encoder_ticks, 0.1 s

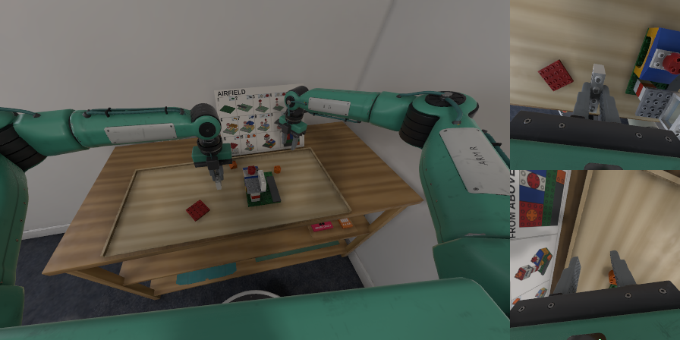R joints 97 29 -108 69 -79 78 -85, 729 -212 93, 0 0 -100, -83 -56 0, 46. L joints 97 31 -98 108 95 -84 81, 528 85 132, -1 1 -100, 7 -100 -1, 14. Torso joints 538. Base. Camera 136 -7 569, 68 -6 -73, -9 -100 0
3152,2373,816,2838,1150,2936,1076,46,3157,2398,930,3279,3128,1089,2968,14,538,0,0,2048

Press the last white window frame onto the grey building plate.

3152,2373,817,2838,1150,2936,1076,46,3158,2311,952,3252,3141,1079,3027,6,538,0,0,2048
